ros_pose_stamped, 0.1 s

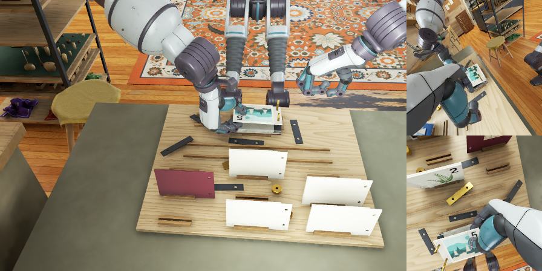R 639 -54 65, -52 61 -59, 38 -45 -81, 18, tips 21 39 153, 30 76 154, 6 78 154. L 607 168 123, -1 0 -100, 1 100 0, 13, tips 24 -35 134, 26 -82 135, 9 -55 93. Base. Camera 1431 -30 772, -71 -11 -70, -11 99 -5
right_pose: {position: {x: 0.6388, y: -0.0537, z: 0.0649}, orientation: {x: -0.838, y: -0.307, z: 0.158, w: 0.423}}
right_gripper: {position: 0.0176}
right_thumb: {thumb_x: 0.0208, thumb_y: 0.0393, thumb_z: 0.1529}
right_index: {index_x: 0.0301, index_y: 0.0762, index_z: 0.1543}
right_middle: {middle_x: 0.0055, middle_y: 0.0784, middle_z: 0.1538}
left_pose: {position: {x: 0.6071, y: 0.1679, z: 0.1228}, orientation: {x: -0.005, y: -1.000, z: -0.002, w: 0.005}}
left_gripper: {position: 0.0130}
left_thumb: {thumb_x: 0.0240, thumb_y: -0.0347, thumb_z: 0.1337}
left_index: {index_x: 0.0259, index_y: -0.0816, index_z: 0.1354}
left_middle: {middle_x: 0.0088, middle_y: -0.0545, middle_z: 0.0928}
base: {forward: 0.0000, left: 0.0000, turn_left: 0.000}

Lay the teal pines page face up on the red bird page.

right_pose: {position: {x: 0.6445, y: -0.0599, z: 0.0604}, orientation: {x: -0.859, y: -0.315, z: 0.140, w: 0.378}}
right_gripper: {position: 0.0172}
right_thumb: {thumb_x: 0.0209, thumb_y: 0.0395, thumb_z: 0.1527}
right_index: {index_x: 0.0300, index_y: 0.0759, index_z: 0.1543}
right_middle: {middle_x: 0.0056, middle_y: 0.0790, middle_z: 0.1535}
left_pose: {position: {x: 0.6071, y: 0.1681, z: 0.1228}, orientation: {x: -0.004, y: -1.000, z: -0.002, w: 0.005}}
left_thumb: {thumb_x: 0.0246, thumb_y: -0.0339, thumb_z: 0.1337}
left_index: {index_x: 0.0259, index_y: -0.0819, index_z: 0.1354}
left_middle: {middle_x: 0.0088, middle_y: -0.0544, middle_z: 0.0926}
base: {forward: -0.0001, left: 0.0001, turn_left: 0.000}
